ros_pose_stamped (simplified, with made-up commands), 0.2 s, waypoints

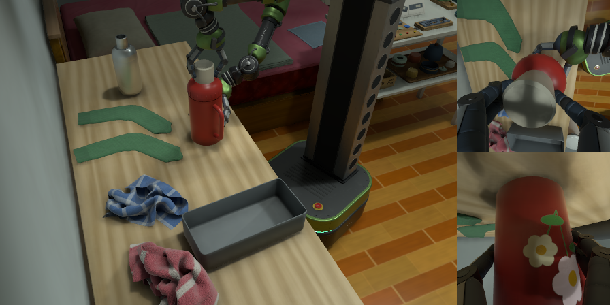R 567 -145 81, 82 29 -50, -33 94 0, 106, tips 0 -61 146, 12 62 147, -12 61 147. L 571 -141 265, 17 -9 -98, -86 47 -20, 58, tips 0 37 145, 12 -38 147, -12 -37 146. Base. Camera 1314 738 959, -52 -53 -67, -72 69 0
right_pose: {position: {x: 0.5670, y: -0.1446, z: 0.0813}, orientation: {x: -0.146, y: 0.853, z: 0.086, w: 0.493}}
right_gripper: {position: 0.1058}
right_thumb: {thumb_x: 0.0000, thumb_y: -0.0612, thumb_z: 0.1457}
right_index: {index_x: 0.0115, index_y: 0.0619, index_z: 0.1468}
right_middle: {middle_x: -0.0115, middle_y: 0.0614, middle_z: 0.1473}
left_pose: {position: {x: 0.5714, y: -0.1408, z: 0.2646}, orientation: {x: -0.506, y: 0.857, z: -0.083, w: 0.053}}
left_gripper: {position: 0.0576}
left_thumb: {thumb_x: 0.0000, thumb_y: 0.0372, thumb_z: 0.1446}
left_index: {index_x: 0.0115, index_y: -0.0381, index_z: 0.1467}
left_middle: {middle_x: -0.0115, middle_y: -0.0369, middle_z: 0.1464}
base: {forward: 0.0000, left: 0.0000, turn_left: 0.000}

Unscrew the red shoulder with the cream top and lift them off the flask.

right_pose: {position: {x: 0.5679, y: -0.1444, z: 0.0804}, orientation: {x: -0.146, y: 0.853, z: 0.085, w: 0.493}}
right_gripper: {position: 0.0911}
right_thumb: {thumb_x: 0.0000, thumb_y: -0.0172, thumb_z: 0.1432}
right_index: {index_x: 0.0115, index_y: 0.0249, index_z: 0.1469}
right_middle: {middle_x: -0.0115, middle_y: 0.0271, middle_z: 0.1475}
left_pose: {position: {x: 0.5712, y: -0.1418, z: 0.2656}, orientation: {x: -0.736, y: 0.670, z: -0.064, w: 0.071}}
left_gripper: {position: 0.0430}
left_thumb: {thumb_x: 0.0000, thumb_y: -0.0020, thumb_z: 0.1299}
left_index: {index_x: 0.0115, index_y: -0.0041, index_z: 0.1377}
left_middle: {middle_x: -0.0115, middle_y: -0.0049, middle_z: 0.1375}
